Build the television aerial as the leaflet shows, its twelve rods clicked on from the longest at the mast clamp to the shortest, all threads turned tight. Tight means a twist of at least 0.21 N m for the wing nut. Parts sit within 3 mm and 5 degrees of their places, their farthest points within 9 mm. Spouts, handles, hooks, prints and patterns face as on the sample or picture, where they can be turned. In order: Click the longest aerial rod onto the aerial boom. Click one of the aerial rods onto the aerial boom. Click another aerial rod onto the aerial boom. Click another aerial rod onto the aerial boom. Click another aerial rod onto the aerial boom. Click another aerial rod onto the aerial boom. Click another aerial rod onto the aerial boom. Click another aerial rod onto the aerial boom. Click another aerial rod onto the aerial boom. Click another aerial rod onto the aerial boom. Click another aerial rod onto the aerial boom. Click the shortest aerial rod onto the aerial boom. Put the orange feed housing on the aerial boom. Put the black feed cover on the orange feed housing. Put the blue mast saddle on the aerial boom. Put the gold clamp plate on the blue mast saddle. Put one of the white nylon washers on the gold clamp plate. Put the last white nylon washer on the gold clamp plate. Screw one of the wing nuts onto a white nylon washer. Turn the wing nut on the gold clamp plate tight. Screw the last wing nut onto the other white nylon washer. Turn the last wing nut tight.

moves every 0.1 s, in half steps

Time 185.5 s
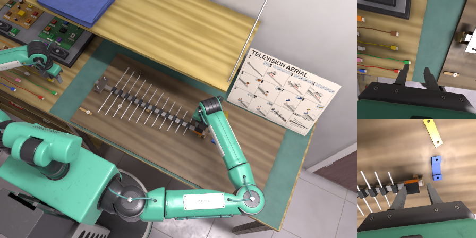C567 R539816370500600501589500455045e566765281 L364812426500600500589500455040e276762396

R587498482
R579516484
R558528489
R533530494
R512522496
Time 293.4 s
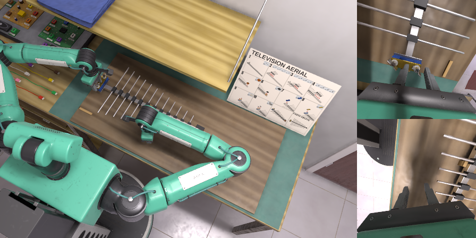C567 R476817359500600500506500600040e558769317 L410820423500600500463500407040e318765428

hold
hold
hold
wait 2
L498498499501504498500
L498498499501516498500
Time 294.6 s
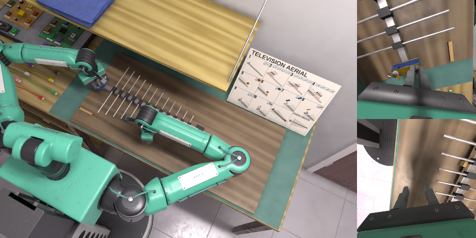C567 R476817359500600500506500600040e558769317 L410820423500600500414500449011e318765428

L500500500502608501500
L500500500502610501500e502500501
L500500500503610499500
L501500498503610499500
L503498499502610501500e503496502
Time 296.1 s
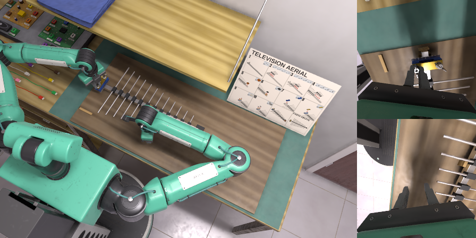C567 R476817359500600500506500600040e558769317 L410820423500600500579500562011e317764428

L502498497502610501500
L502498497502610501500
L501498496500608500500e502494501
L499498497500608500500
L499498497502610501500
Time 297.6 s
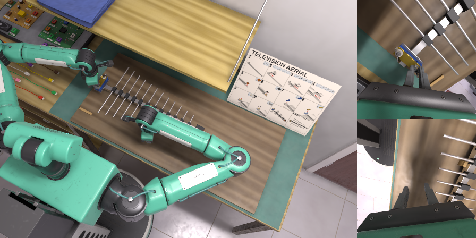C567 R476817359500600500506500600040e558769317 L410820423500600500514500401021e317763428

hold
L499498497500500500500
L499498497500476500500
L499498497500432500500
L499498497498400499500
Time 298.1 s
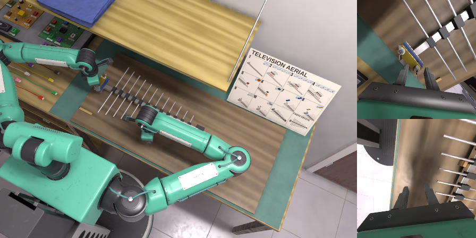C567 R476817359500600500506500600040e558769317 L410820423500600500535500406040e318764428

L499498497499390497500
L498498499501388498500e497498501
L498498499500388500500
L501498498498388499500
L501498498498388499500e499500502
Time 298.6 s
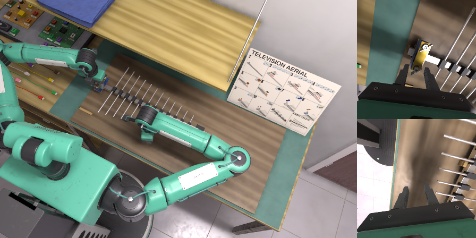C567 R476817359500600500506500600040e558769317 L410820423500600500598500481040e318764428

L499498497498388499500
L499498497500388500500
L499498497501388498500
L498498499501388498500e500500500
L498500499498388499500
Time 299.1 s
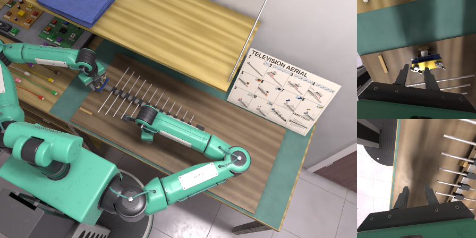C567 R476817359500600500506500600040e558769317 L410820423500600500567500575040e318764428

L499500497498388499500
L499500497499388497500e500498500
L501498498501388498500
L499496497500388500500
L499496497498388499500
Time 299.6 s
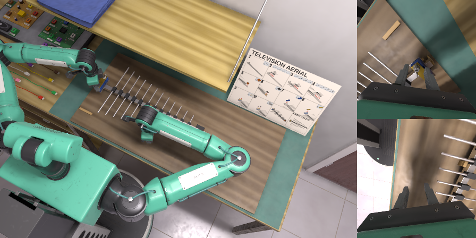C567 R476817359500600500506500600040e558769317 L410820423500600500470500596040e318764428

L498498499498388499500
L498500499500388500500e506498502
L501500498500388500500
L501498498501388498500
L499498497501388498500
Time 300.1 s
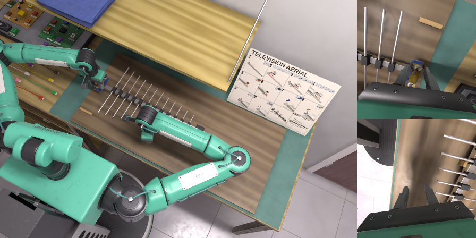C567 R476817359500600500506500600040e558769317 L410820423500600500403500524040e318765428

L499498497498388499500e502498501
L499498497498388499500
L500498500498388499500
L498498499500388500500
L498498499500388500500e502500501
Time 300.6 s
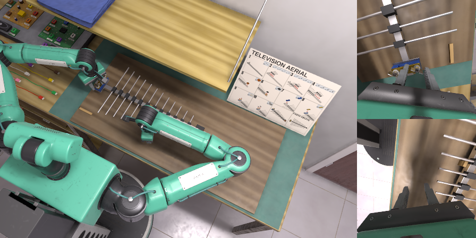C567 R476817359500600500506500600040e558769317 L410820423500600500430500429040e317765428

L499498497500412500500
L499498497500456500500
hold
hold
L501498498500500500460
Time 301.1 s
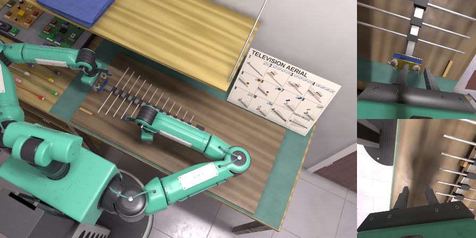C567 R476817359500600500506500600040e558769317 L410820423500600500463500407040e318765428

hold
hold
hold
hold
hold
L498498499501510498500
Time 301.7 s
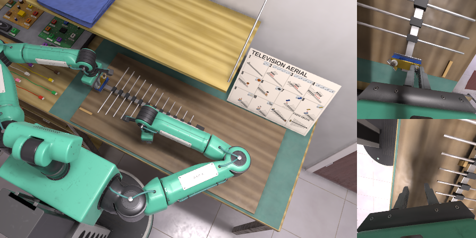C567 R476817359500600500506500600040e558769317 L410820423500600500463500407011e318765428

L498500499500524500500
L498500499500550500500
L498500499500580500500
L498500499502602501500e502494501
L500500500502608501500
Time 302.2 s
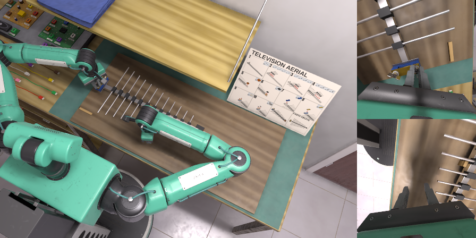C567 R476817359500600500506500600040e558769317 L410820423500600500414500449011e318765428

L500500500502610501500
L500500500502610501500
L500500500503610499500
L500500500503610499500e500496500
L503500499502608501500
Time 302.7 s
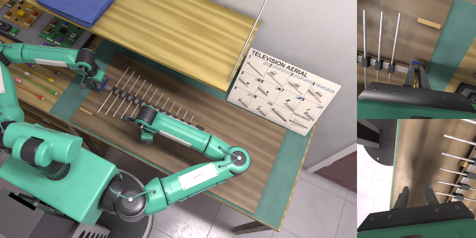C567 R476817359500600500506500600040e558769317 L410820423500600500411500545011e317765428

L503500499502608501500
L503500499503610499500
L503500499501610498500e500500500
L503500499500610500500
L503500499502610501500
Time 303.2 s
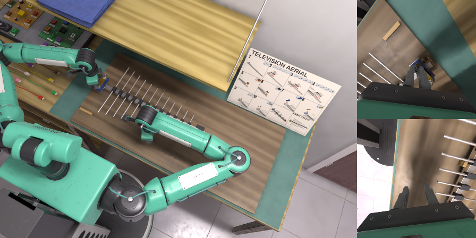C567 R476817359500600500506500600040e558768317 L410820423500600499490501600011e318764428

L501500498503610499500
L502500497503610499500e502496501
L502498497502610501500
L502498497500610500500
L502498497500610500500
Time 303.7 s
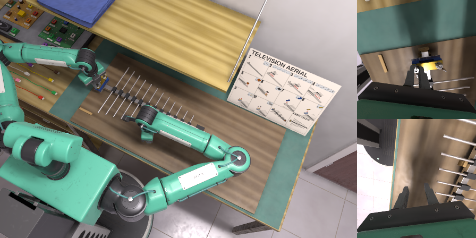C567 R476817359500600500506500600040e558769317 L410820423500600500579500562011e317764428

L502498497502610501500e503496502
L502498497502610501500
L502498497502610501500
L501498496502610501500
L501498496502610501500
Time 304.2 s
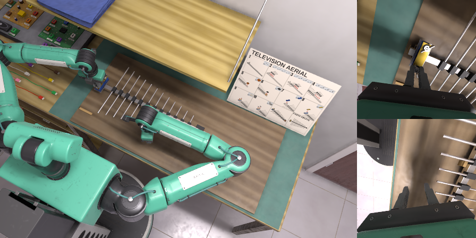C567 R476817359500600500506500600040e558769317 L410820423500600500594500467011e317764428

L499498497501610503500e503496502
L499498497501610503500
L499498497502608501500
L498498499502610501500
L498498499502586501500e503494502
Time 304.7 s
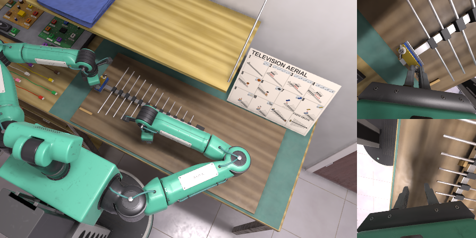C567 R476817359500600500506500600040e558769317 L410820423500600500524500403011e317764428

L498498499502542501500
hold
L498498499500502500500
hold
hold
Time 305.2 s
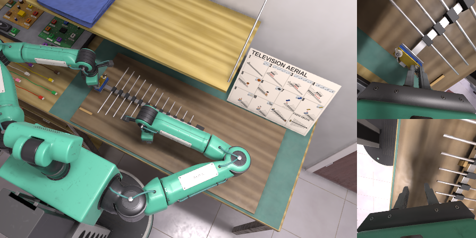C567 R476817359500600500506500600040e558769317 L410820423500600500513500401011e317763428

L499498497502500501529
hold
hold
hold
L500498500500474500500
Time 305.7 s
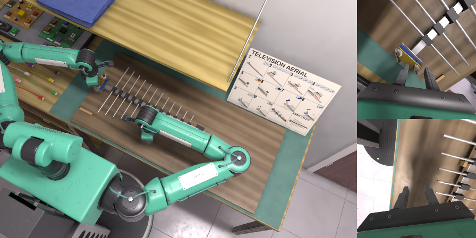C567 R476817359500600500506500600040e558769317 L410820423500600500515500401040e318763428

L500498500498430499500
L499498497499400497500
L499498497501390498500
L499498497500388500500e503498502
L501498498498388499500
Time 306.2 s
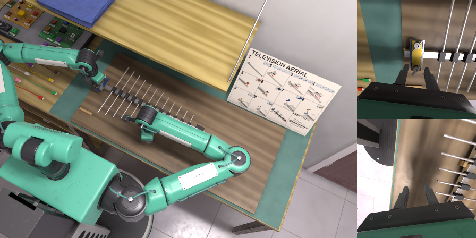C567 R476817359500600500506500600040e558769317 L410820423500600500588500452040e318764428

L500498500498388499500
L498498499498388499500
L499498497501388498500e502496501
L499498497501388498500
L499498497498388499500
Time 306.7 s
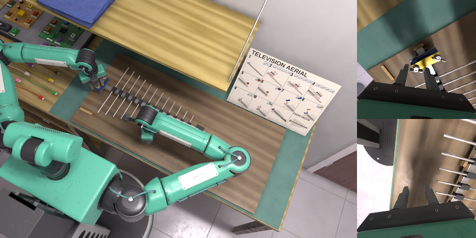C567 R476817359500600500506500600040e558769317 L410820423500600500586500551040e318764428

L498500499498388499500
L498498499500388500500
L499498497500388500500e499498502
L501498496499388497500
L501498498501388498500
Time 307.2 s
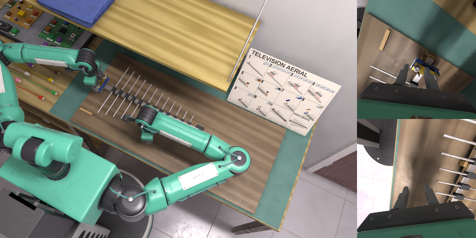C567 R476817359500600500506500600040e558769317 L410820423500600500501500600040e317764428

L500498500500388500500
L499500497498388499500e502496501
L499500497498388499500
L499498497500390500500
L499498497500388500500
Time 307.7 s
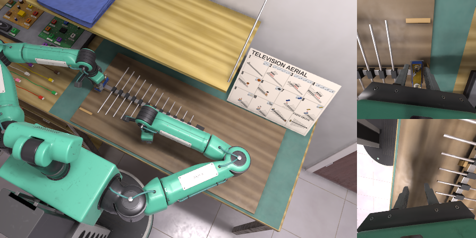C567 R476817359500600500506500600040e558769317 L410820423500600500415500553040e318764428

L498498499501388498500
L498498499501388498500e500500500
L499498497498388499500
L501498498498388499500
L501500498498388499500e506500502
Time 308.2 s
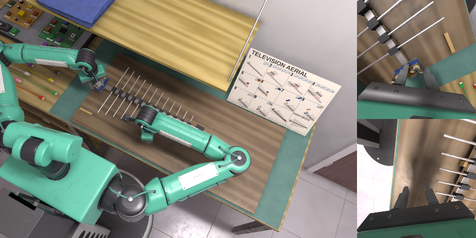C567 R476817359500600500506500600040e558769317 L410820423500600500411500454040e317765428

L501498498500388500500
L499496497500388500500
L498498499500414500500
L498500499500456500500
hold
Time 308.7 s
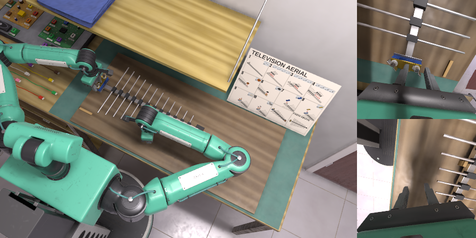C567 R476817359500600500506500600040e558769317 L410820423500600500463500407040e318765428

hold
L499498497500502500460
hold
hold
hold
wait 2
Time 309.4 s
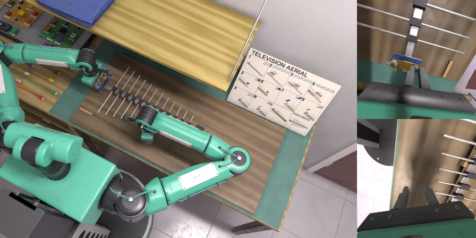C567 R476817359500600500506500600040e558769317 L410820423500600500462500407011e318765428

L498498499500508500500
L498498499500522500500
L498498499501550498500e503496499
L498498499500582500500
L498498499502602501500
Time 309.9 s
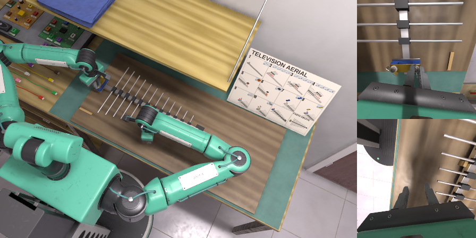C567 R476817359500600500506500600040e558769317 L410820423500600500432500427011e318765428

L498498499502608501500
L500498500502608501500e499496502
L500498500502608501500
L500498500503610499500
L500498500503610499500e500498500
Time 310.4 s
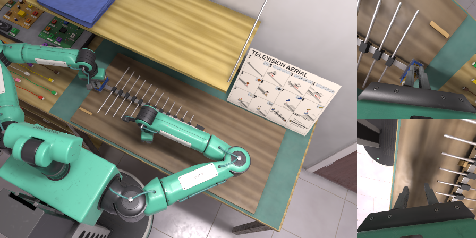C567 R476817359500600500506500600040e558769317 L410820423500600499401500517011e317765428

L503498499503610499500
L503498499503610499500
L503498499503610499500
L503498499502610501500e503494502
L503498499502608501500
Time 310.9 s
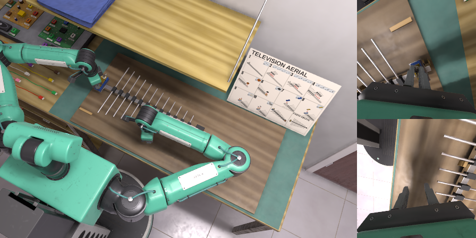C567 R476817359500600500506500600040e558769317 L410820423500600500462500592011e317764428

L503498499502608501500
L501498498503610499500
L502498497501610498500
L502498497502610501500e503494502
L502498497502610501500
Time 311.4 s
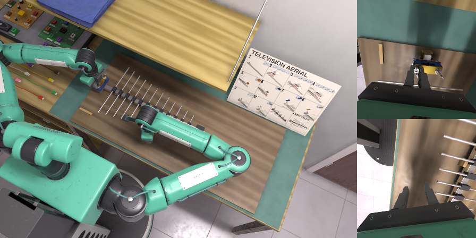C567 R476817359500600500506500600040e558769317 L410820423500600500557500582011e317764428

L502498497502610501500
L502498497502610501500
L502498497501610503500
L501498496501610503500e508496503
L501498496502608501500
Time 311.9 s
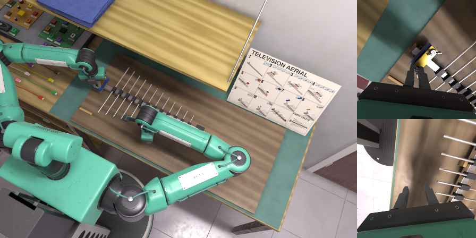C567 R476817359500600500506500600040e558769317 L410820423500600500600500496011e318764428

L501498496502610501500
L499498497501610503500
L499498497501610503500e503496502
L499498497501608503500
L499498497502610501500
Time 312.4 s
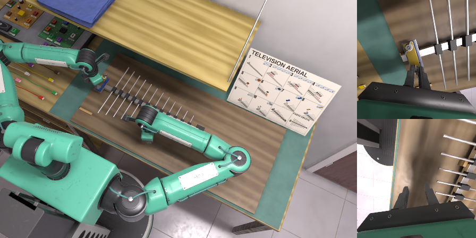C567 R476817359500600500506500600040e558769317 L410820423500600500551500414011e318764428

L498498499502588501500
L498498499502544501500
L498496499502514501500
hold
hold
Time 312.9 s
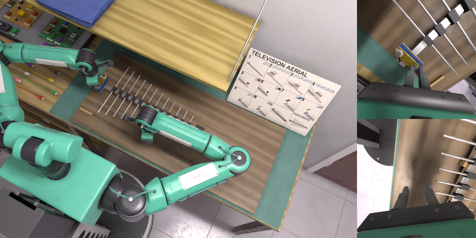C567 R476817359500600500506500600040e558769317 L410820423500600500515500401011e317764428

L499496497500504500529
hold
hold
hold
L498494499
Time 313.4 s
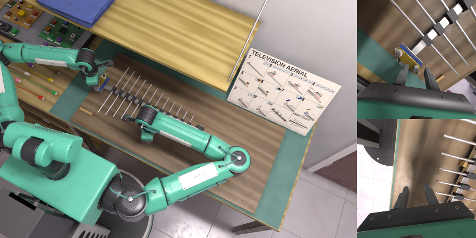C567 R476817359500600500506500600040e558769317 L410820423500600500514500401040e317764428

L498484499
L497466491
Re500504500 L490448476e497472498
L478444454
L463456426
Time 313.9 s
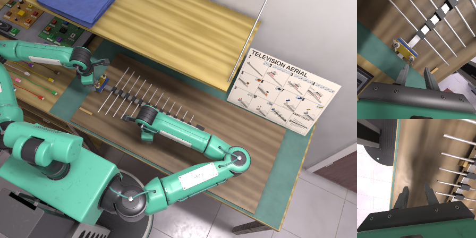C567 R476817359500600500506500600040e558769317 L407809416500600500514500401040e315759427

L454476408
L449492402
L452502407e473494486
L457506417499500502500
L472504442
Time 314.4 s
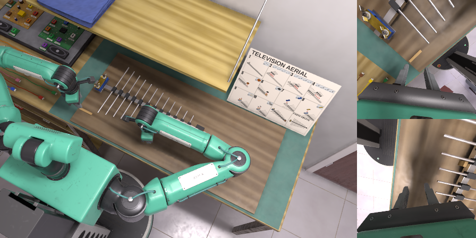C567 R476817359500600500506500600040e558769317 L395808393500600500514500401040e308757423

L488502472
hold
L499500497
hold
hold
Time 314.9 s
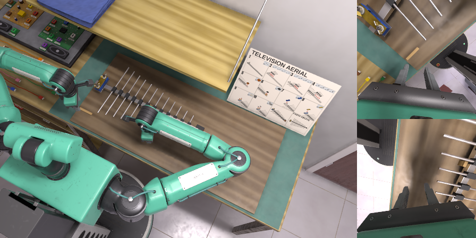C567 R476817359500600500506500600040e558769317 L394808392500600500514500401040e307758423

hold
hold
hold
hold
hold
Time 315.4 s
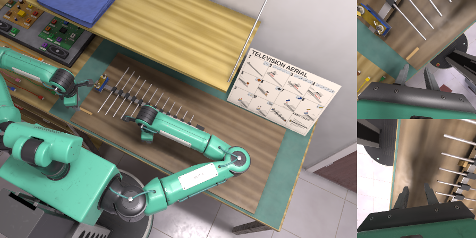C567 R476817359500600500506500600040e558769317 L394808392500600500514500401040e307758423

done
